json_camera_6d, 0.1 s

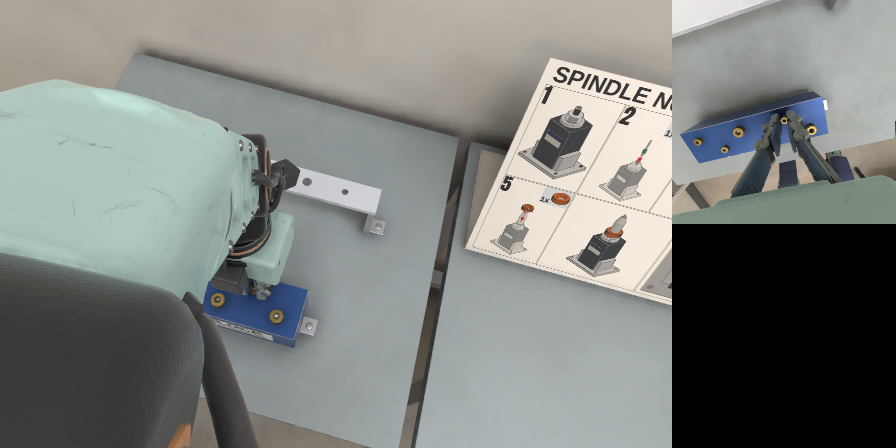R -107 78 641, -7 41 91, 96 27 -5, 11. Base. Camera 703, 7 -41 -91
{"arm": {"position": [-0.107, 0.078, 0.641], "rotation": [0.261, -0.871, 0.416, 0.963, 0.266, -0.047], "gripper": 0.011}, "base": [0.000, 0.000, 0.000]}

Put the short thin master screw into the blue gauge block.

{"arm": {"position": [-0.107, 0.078, 0.640], "rotation": [0.262, -0.871, 0.416, 0.962, 0.267, -0.047], "gripper": 0.036}, "base": [0.000, 0.000, 0.000]}
